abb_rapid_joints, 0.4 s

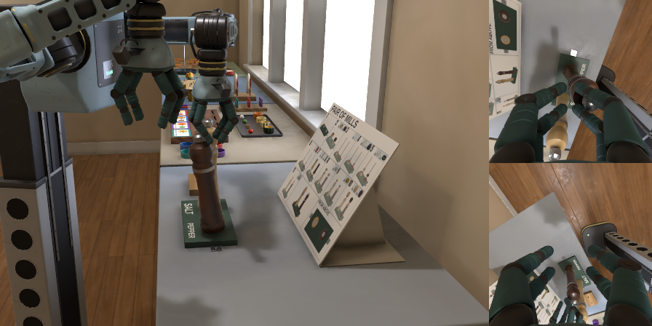R joints 116 95 -90 130 -74 111 51, 314 -361 342, 0 0 -100, -98 21 0, 48, tips 18 -32 131, 19 32 131, -19 32 131, -19 -32 131. L joints 92 -6 -87 82 -88 93 -64, 381 -125 249, 0 0 -100, -89 -46 0, 10, tips 19 13 131, 19 -13 131, -19 -13 131, -19 10 131. Torso joints 755. Base. Camera 572 -1211 542, -10 95 -31, 99 11 1
T_ROB_R: MoveAbsJ [116.5,95.1,-89.8,130.3,-73.9,111.4,50.7], vmax, fine, tool0;
T_ROB_R: g_MoveTo 48.1;
T_ROB_R: Set_thumb [18.3,-31.8,131.0];
T_ROB_R: Set_index [18.6,32.5,131.4];
T_ROB_R: Set_middle [-18.6,32.3,131.4];
T_ROB_R: Set_ring [-18.6,-32.3,131.3];
T_ROB_L: MoveAbsJ [91.8,-6.1,-86.9,81.6,-88.5,93.2,-64.5], vmax, fine, tool0;
T_ROB_L: g_MoveTo 9.8;
T_ROB_L: Set_thumb [18.5,13.0,131.2];
T_ROB_L: Set_index [18.6,-13.0,130.7];
T_ROB_L: Set_middle [-18.6,-12.5,130.7];
T_ROB_L: Set_ring [-18.6,10.4,130.6];
Set_torso [754.6];
Set_base [0.0,0.0,0.0];

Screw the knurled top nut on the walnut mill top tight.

T_ROB_R: MoveAbsJ [116.5,95.1,-89.7,130.5,-73.7,111.4,50.8], vmax, fine, tool0;
T_ROB_R: g_MoveTo 48.0;
T_ROB_R: Set_thumb [18.2,-31.8,131.1];
T_ROB_R: Set_index [18.6,32.4,131.4];
T_ROB_R: Set_middle [-18.6,32.2,131.5];
T_ROB_R: Set_ring [-18.6,-32.2,131.3];
T_ROB_L: MoveAbsJ [91.6,-5.2,-86.7,86.6,-88.6,93.1,-123.7], vmax, fine, tool0;
T_ROB_L: g_MoveTo 10.1;
T_ROB_L: Set_thumb [18.5,13.2,130.7];
T_ROB_L: Set_index [18.6,-13.4,130.8];
T_ROB_L: Set_middle [-18.6,-12.8,130.9];
T_ROB_L: Set_ring [-18.6,17.4,132.6];
